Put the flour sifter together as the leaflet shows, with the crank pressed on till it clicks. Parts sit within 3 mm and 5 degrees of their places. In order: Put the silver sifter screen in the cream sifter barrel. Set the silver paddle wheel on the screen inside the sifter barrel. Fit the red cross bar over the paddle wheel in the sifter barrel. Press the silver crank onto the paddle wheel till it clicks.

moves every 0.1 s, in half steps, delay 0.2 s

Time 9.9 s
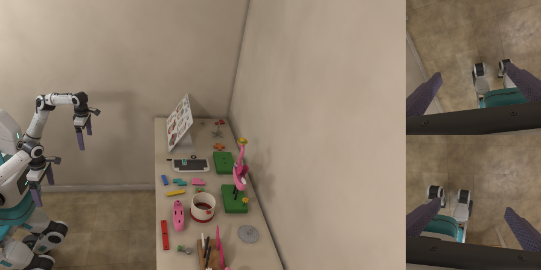C535 R354778496500600500502500400128e313736439 L375762582500600500502500400128e315725615

hold
R500498500 L500498500
R500490500e500488500 L500490500e500488500
R500478500e500476500 L500478500e500476500
R500468500e500466500 L500466500e500466500
R500458500e500462500 L500458500e502462500
R500450500e500456502 L500450500e504460496
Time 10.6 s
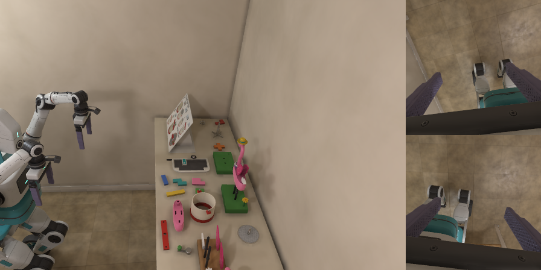C535 R354776496500600500502500400128e313734439 L375760582500600500502500400128e315723615

R500452500e500458502 L500452500e502458496
R500454500e500458502 L500456500e502458498
R500458500e500458500 L500458500e500460500
R500462500e500460500 L500462500e500460502
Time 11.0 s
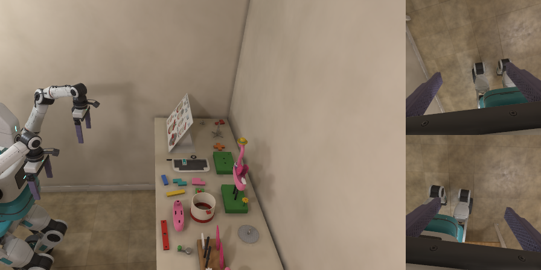C535 R354765496500600500502500400128e313725439 L375750582500600500502500400128e315714614

R500462500e500460500 L500460500e500460500
R500458500e500460500 L500458500e500460498
R500460500e500460500 L500460500e500460500
R500462500e500460498 L500464500e498460502
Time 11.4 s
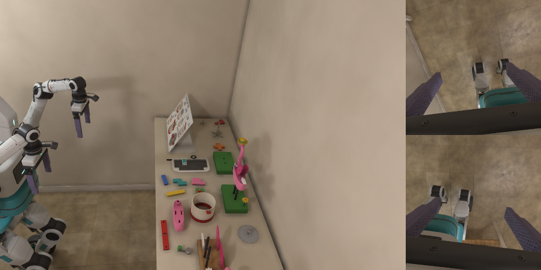C535 R354756496500600500502500400128e313716440 L375741582500600500502500400128e315706614

R500462500e500460498 L500462500e500460502
R500460500e500460500 L500458500e500460500
R500458500e500460500 L500458500e500460498
R500460500e500460500 L500460500e500460500
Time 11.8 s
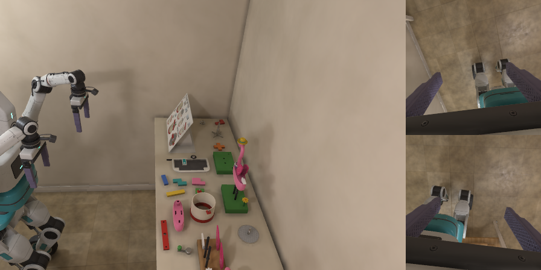C535 R354748496500600500502500400128e313707440 L375732582500600500502500400128e315697614

R500462500e500460498 L500462500e500460502
R500462500e500460498 L500462500e500458502
R500460500e500460500 L500460500e500458500
R500460500e500460500 L500460500e500460500
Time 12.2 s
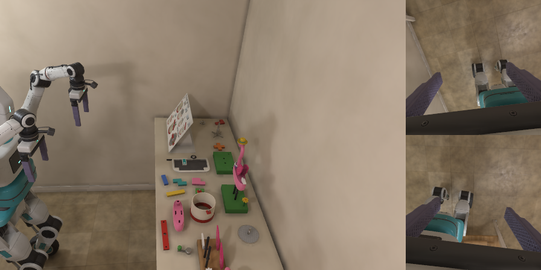C535 R354739496500600500502500400128e313698440 L375723582500600500502500400128e315688614

R500462500e500460500 L500462500e498460500
R500468500e500462496 L500468500e496458504
R500480500e500470496 L500480500e497466506
R500492500 L500492500e498484504
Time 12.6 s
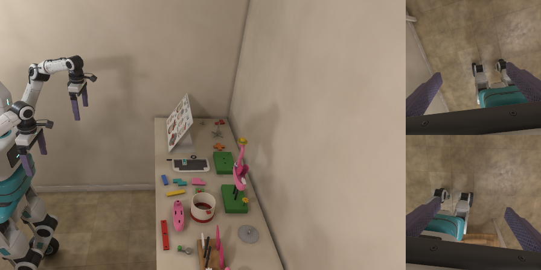C535 R354730496500600500502500400128e313689440 L375714582500600500502500400128e315679614

hold
hold
hold
L500498500
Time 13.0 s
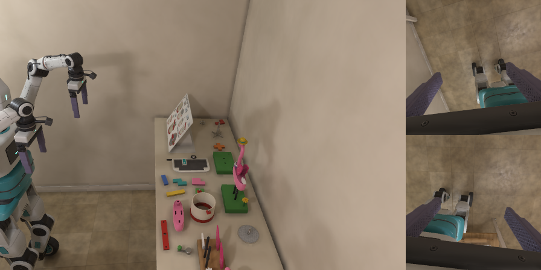C535 R354728496500600500502500400128e313686439 L375712582500600500502500400128e315675615

R500498500 E500501
E505514
E514541
E524575
E533601
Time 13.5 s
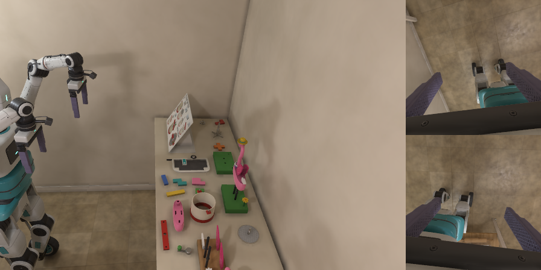C535 R354727496500600500502500400128e313686439 L375712582500600500502500400128e315675615

E536610
E532599
E523570
hold
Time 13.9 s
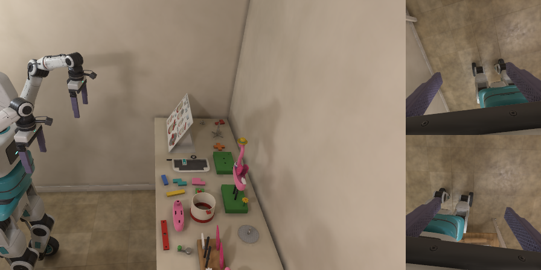C535 R354727496500600500502500400128e313686439 L375712582500600500502500400128e315675615

hold
hold
hold
hold
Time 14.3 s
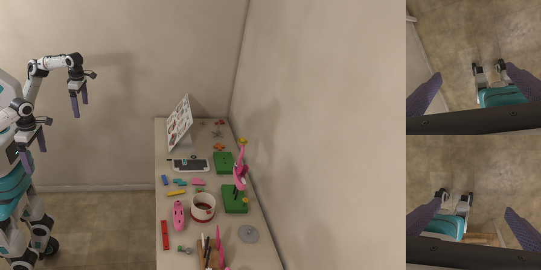C535 R354727496500600500502500400128e313686439 L375712582500600500502500400128e315675615

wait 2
B502500502
B509500506
B519500512
B528500518
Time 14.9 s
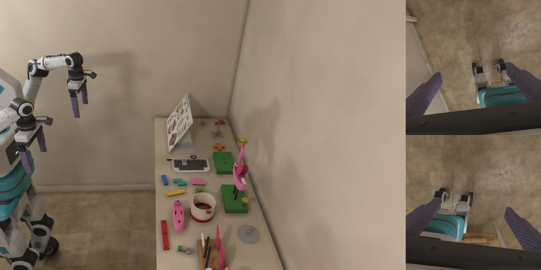C535 R355727497500600500502500400128e313686439 L375712582500600500503500400128e315675615

B536501524
B544501529
R502500502 B551502534
B557502538
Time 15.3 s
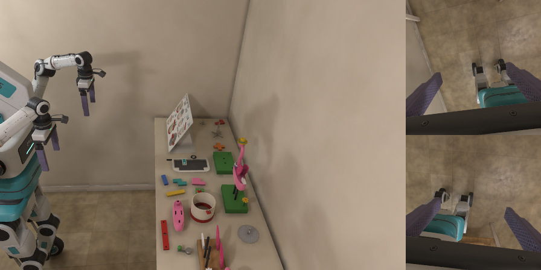C535 R370727502500600500508500400128e330686442 L386712589500600500509500400128e322675618

L502502502 B561502541
B565503544
B568503546
L501500502 B569503546
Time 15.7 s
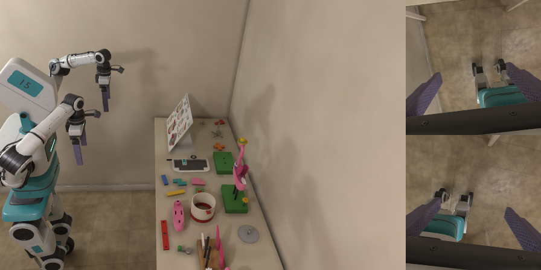C535 R400727516500600500520500402128e365686451 L405712604500600500520500402128e337675625

B569503546
B567503545
B565503544
B561502541
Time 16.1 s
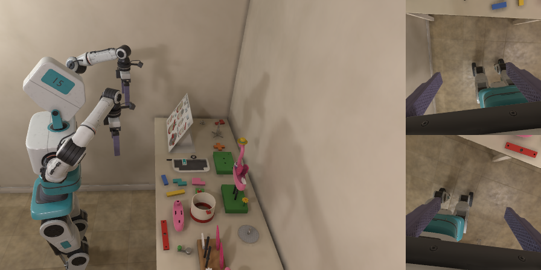C535 R433727537500600500534500406128e406685467 L425712625500600500534500406128e355675636

B557502538
B551502534
B544502530
B536501525
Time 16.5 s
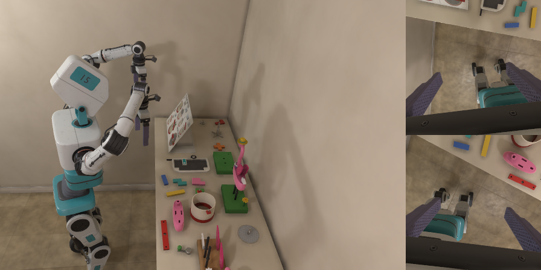C535 R458728559500600500545500411128e442685487 L440712646500600500545500411128e369675648

B528500519
B519500513
B510500507
L498498496 B506500500
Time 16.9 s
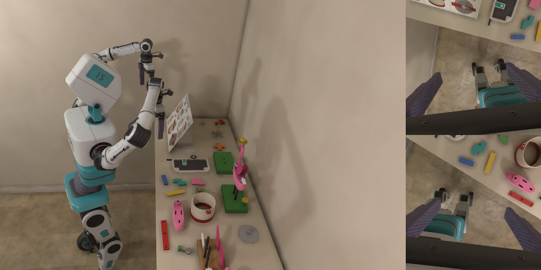C535 R471728573500600500551500414128e462685502 L447712658500600500551500414128e377675656

B513500491
L501500498 B528499482
B543499474
R511504502 L511506505 B553499468
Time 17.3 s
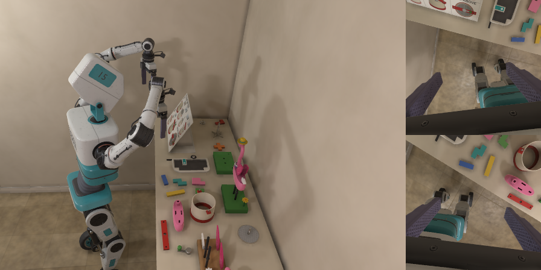C535 R474727574500600500550500414128e466685504 L451711659501600500550500414128e381675658

B558498464
B558498464
B554498467
B546499472
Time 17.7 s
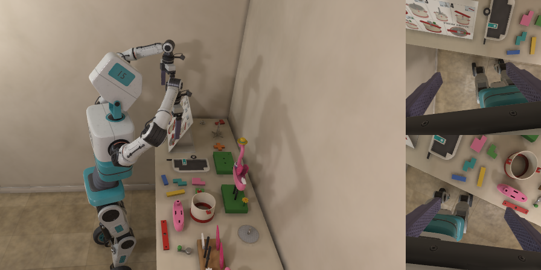C535 R495727576500600500541500409128e478686506 L480712663500600500542500409128e408675668

B534499478
B520500487
R494498499
hold
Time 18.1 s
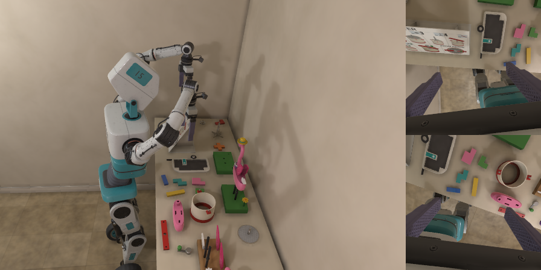C535 R512728576499600500534500406128e490686508 L504712663500600500534500406128e434675675

hold
hold
hold
hold
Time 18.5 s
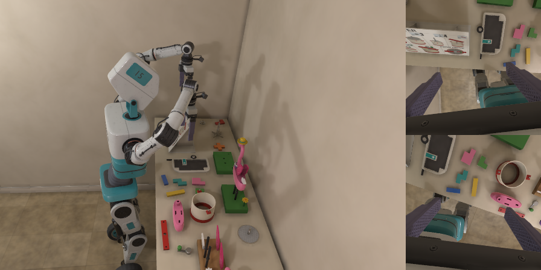C535 R511727576500600500534500406128e491686508 L503712663500600500534500406128e436675675

hold
E499500
E487498
E461494
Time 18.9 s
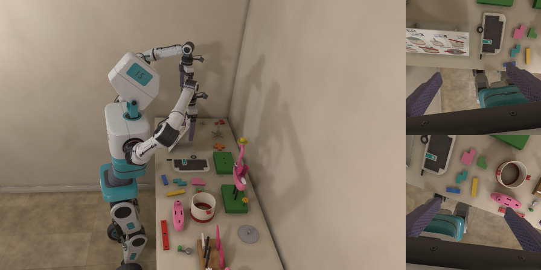C535 R511727576500600500534500406128e491686508 L504712663500600500534500406128e436675675

E427489
E396484
E374480
E366479
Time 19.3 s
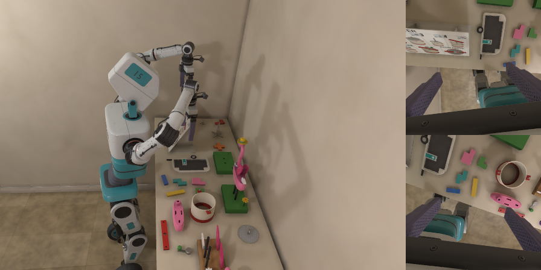C535 R512727576500600500534500406128e491686508 L504712663500600500534500406128e436675675

E372480
E393483
E426488
hold
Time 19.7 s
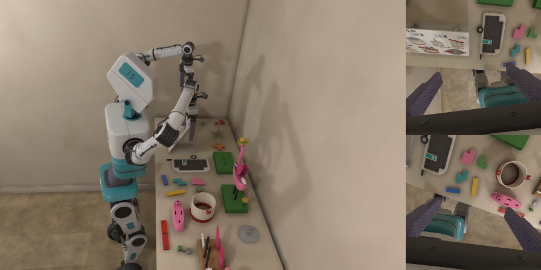C535 R512727576500600500534500406128e491686508 L504712663500600500534500406128e436675675

hold
hold
hold
hold
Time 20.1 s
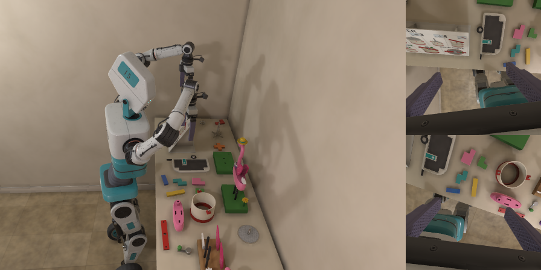C535 R512727576500600500534500406128e491686508 L504712663500600500534500406128e436675675

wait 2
R511500496500500500460
R524500493500500500460
R530494508500500500460
R534486522500500500460
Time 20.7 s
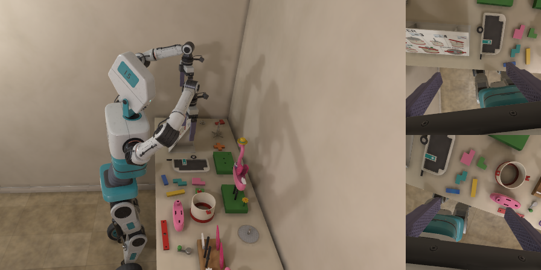C535 R513727575500600500534500406126e491686508 L504712663500600500534500406128e436675675

R538484513500500500460
R546488492500500500477
R561492462e509510495
R573496442e510514485
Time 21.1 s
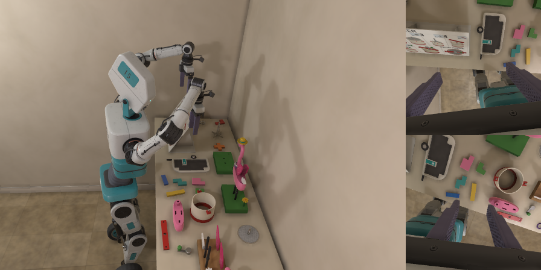C535 R521725577499600500534500406052e494686512 L504712664500600500534500406128e436675675

R576498432e514520480
R576500428499500498500e514522480
R574500425500504496500e511520480
R574502425500508493500e507520480
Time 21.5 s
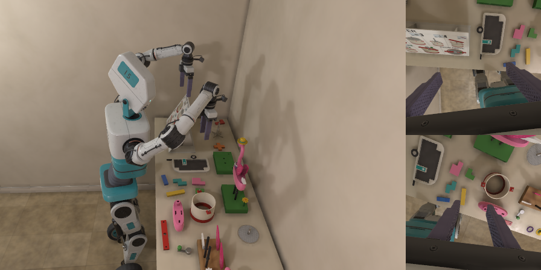C535 R536724565499600501534501406052e497689510 L504712663500600500534500406128e436675675

R576502424502514487500e502518476
R576502424503518485500e499518475
R575502422503520485500e500516477
R575504422502520483500e501516478
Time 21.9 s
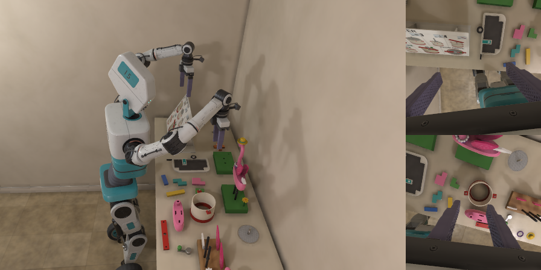C535 R553724548505600502527501404052e499693506 L504712663500600500534500406128e436675675

R576508424502520483500e501516481
R576516424502520483500
R575526426500520484500
R574534429500520484500
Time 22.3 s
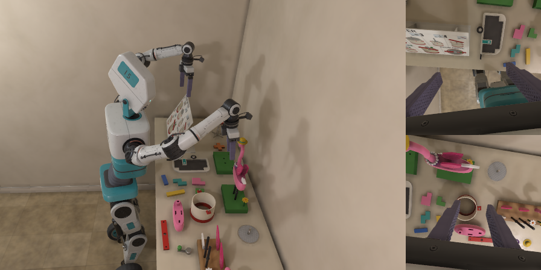C535 R569726531517599503512501401052e500697501 L504712663500600500534500406128e436675675

R570544434499520482500
R569554439499520482500
R564566447499516487500
R556576453498512489500e512544477
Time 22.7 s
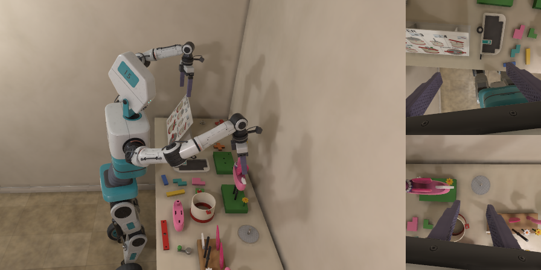C535 R585734516528596499497500400052e501703497 L504712663500600500534500406128e436675675

R550584462e517554478
R546588471
R538594478
R532598484
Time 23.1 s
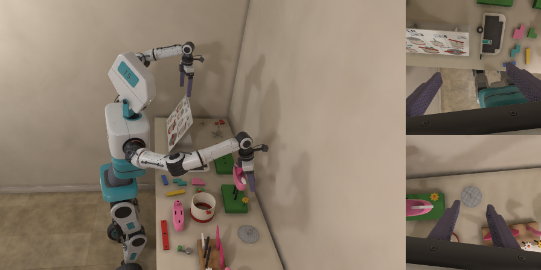C535 R597751506534594496490500401052e505712493 L504712663500600500534500406128e436675675

R527600491
R525600495
R521600500
R518602503
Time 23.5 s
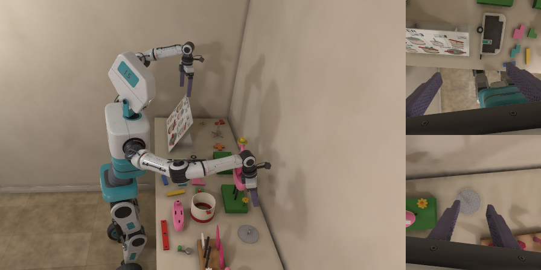C535 R603773503534594496490500401052e508721491 L504712663500600500534500406128e436674675

R515604505
R512602509
R510598510
R507590512
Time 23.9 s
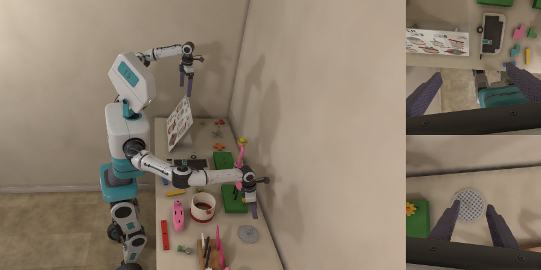C535 R607796504534594496490500401052e510729491 L504712663500600500534500406128e436674675

R506570510
R504546507
R502522503
hold
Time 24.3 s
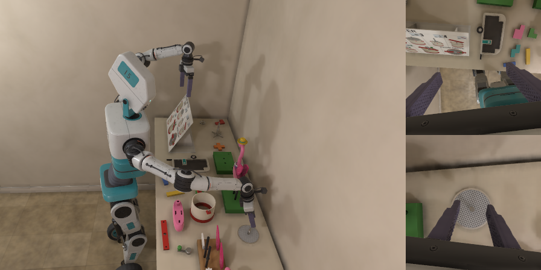C535 R609813506534594496490500401052e513736493 L504712663500600500534500406128e436674675

hold
hold
hold
R499518498500500500486
R499540498
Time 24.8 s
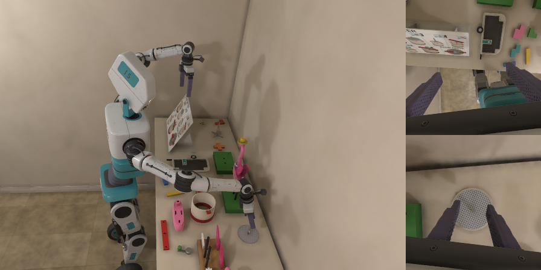C535 R609815506534594496490500401052e514737494 L504712663500600500534500406128e436674675

R501558497500502500500
R501564497
R501558497
R501546497
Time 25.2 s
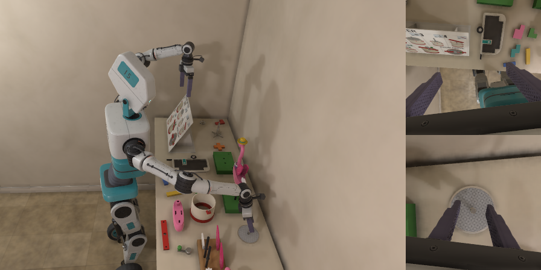C535 R609824506534594496489500401040e515740494 L504712663500600500534500406128e436674675

R500534500
R500524500
R500512500
hold
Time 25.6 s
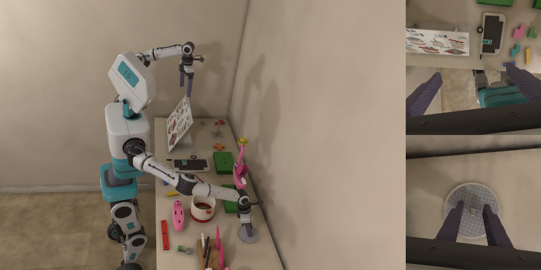C535 R609834506534594496489500401038e516744496 L504712663500600500534500406128e436674675

hold
R500500500500500500462
hold
hold
hold
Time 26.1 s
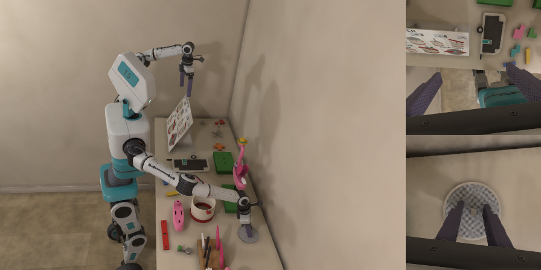C535 R609835506534594496489500401038e516745496 L504712663500600500534500406128e436674675

hold
hold
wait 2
R500476500
R499450498
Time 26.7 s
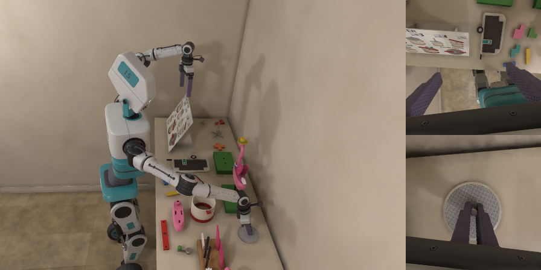C535 R609835506534594496489500401011e516745497 L504712663500600500534500406128e436674675

R493424495500496500500
R485410490500490500500
R479402484500488500500
R473402481500488500500
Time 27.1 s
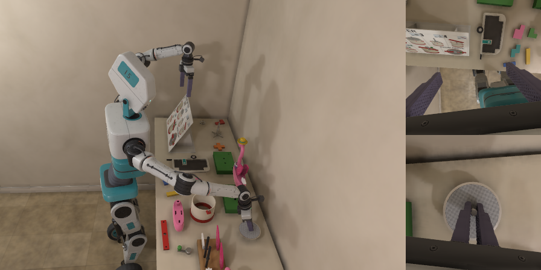C535 R608822505534594497491500400011e514741494 L504712663500600500534500406128e436674675

R467404480501488502500e461472465
R464406477501488502500e463476468
R459408477500488500500e459486466
R453412483500488500500e460492468
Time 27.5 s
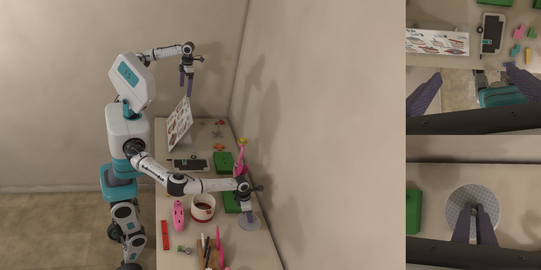C535 R602801501535594500501500400011e506735485 L504712663500600500534500406128e436675675

R443424498501490502500
R437436516499490503500
R428456535498488501500
R423476551500488500500
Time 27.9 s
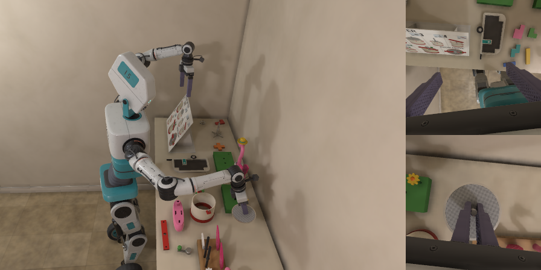C535 R590783499535594503509500400011e497733478 L504712663500600500534500406128e436675675

R423496563501488502500
R426510571501488502500
R425520574501488502500
R426530571501488502500
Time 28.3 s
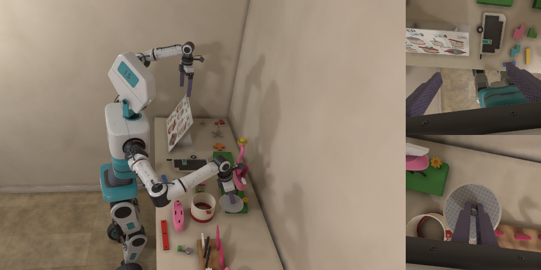C535 R574779510535594506518499402011e489738472 L504712663500600500534500406128e436675675

R429544565502488503500
R433554555502488503500
R442564543501488502500
R451566531501490502500
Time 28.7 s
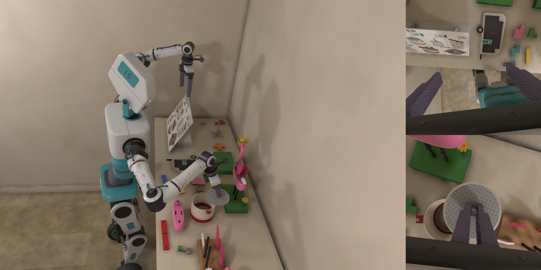C535 R559786524534594509526499404011e484742469 L504712663500600500534500406128e436675675

R461548525501492502500
R467522526501494502500
R474498531500494500500
R480488533
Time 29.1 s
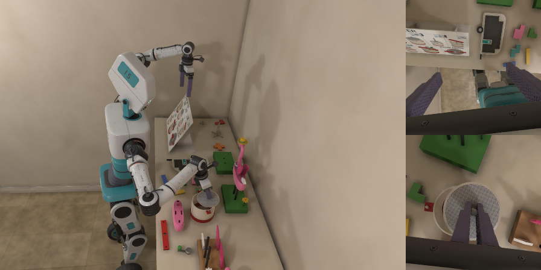C535 R549797531533594511533500406011e479747467 L504712663500600500534500406128e436675675

R486500524
R492516514
R497514506
hold
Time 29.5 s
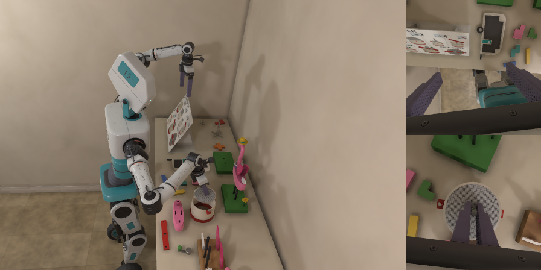C535 R545797537533594512535499406011e481745468 L504712663500600500534500406128e436675675

R500500500
hold
R502504499
R502518499
R504534500
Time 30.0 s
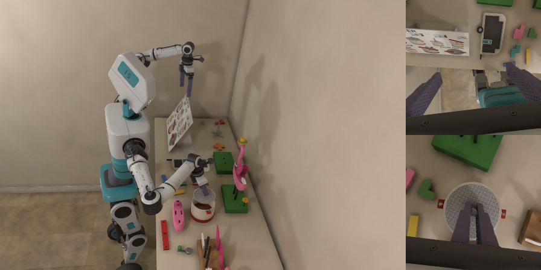C535 R545799537532594512535500406011e481745468 L504712663500600500534500406128e436675675

R502536499
R502530499
R500524500
R500522500
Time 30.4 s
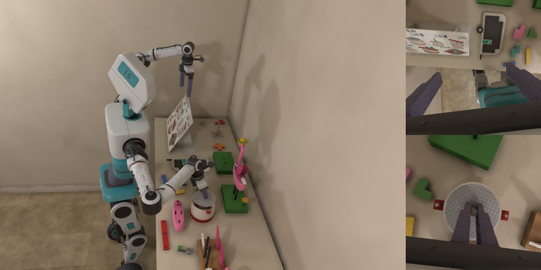C535 R545805537532594512535500406011e480746468 L504712663500600500534500406128e436675675

R500522500
R500524500
R500534500
R500544500
